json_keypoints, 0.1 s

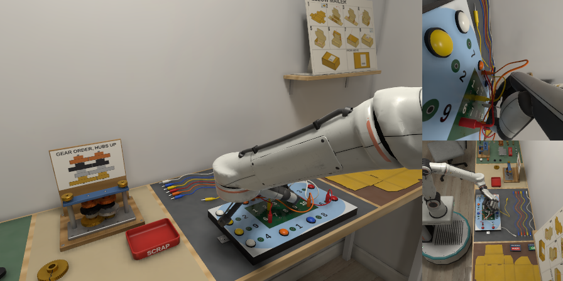R 537 -176 52, -21 -80 -57, 93 -34 13, 0, tips 23 55 154, 26 76 156, 9 61 97, -14 57 87, -30 57 78. Base. Camera 90 313 419, 84 -44 -31, -48 -88 -3
{"arm": {"points": [561.8, -80.3, 120.6, 527.3, -172.3, 51.1, 545.9, -179.1, 53.7], "thumb": [23.3, 55.1, 153.6], "index": [26.4, 76.0, 155.9], "middle": [9.2, 61.1, 96.9], "ring": [-14.0, 57.4, 86.7], "little": [-29.7, 56.9, 78.1]}, "base": [0.0, 0.0, 0.000]}

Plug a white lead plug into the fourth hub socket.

{"arm": {"points": [560.8, -81.3, 111.7, 526.0, -173.3, 42.3, 544.6, -180.1, 44.9], "thumb": [26.0, 65.9, 148.9], "index": [28.4, 65.5, 150.5], "middle": [9.2, 61.1, 93.1], "ring": [-14.0, 58.5, 82.7], "little": [-29.8, 58.0, 75.1]}, "base": [-0.1, 0.1, 0.000]}
